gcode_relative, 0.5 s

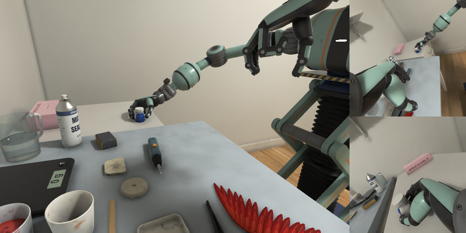R 726 -334 3, 38 83 -42, 91 -41 0, 42, tips 15 17 124, 24 74 126, 6 75 126, -10 43 56. L 537 148 241, -1 0 -100, -64 77 1, 58, tips 15 -10 125, 23 -83 125, 6 -83 125, -10 -40 66. Camera 867 455 283, -33 -88 -34, -94 35 1

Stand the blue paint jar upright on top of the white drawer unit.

T1 G91 G1 X-22.5 Y-49.2 Z40.8 A0.0 B0.0 C0.0 S63.2
T1 M100 (thumb) 0.0 -5.4 -0.1
T1 M100 (index) 0.0 7.7 0.0
T1 M100 (middle) 0.0 7.5 0.1
T1 M100 (ring) 0.0 -1.6 7.0
T2 G91 G1 X0.0 Y0.0 Z0.0 A0.0 B0.0 C0.0 S58.7
